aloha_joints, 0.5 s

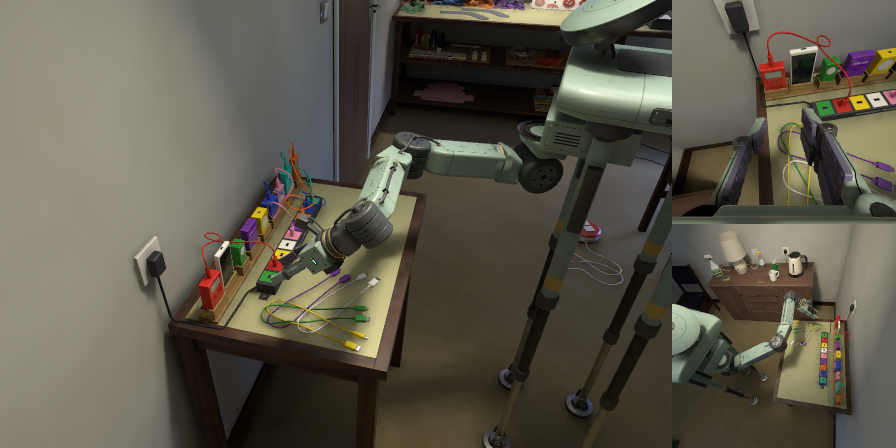R joints -31 101 -89 71 52 -98 -84, 650 589 163, 74 8 -67, 4 -100 -8, 44. Torso joints 603. Base. Camera 200 1275 872, 35 -73 -58, -90 -43 0
[-0.541, 1.766, -1.550, 1.232, 0.911, -1.705, -1.460, 0.36, 0.603, 0.000, 0.000, 0.000]

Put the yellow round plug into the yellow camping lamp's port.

[-0.535, 1.712, -1.399, 1.193, 1.162, -1.801, -1.420, 0.36, 0.603, 0.000, 0.000, 0.000]
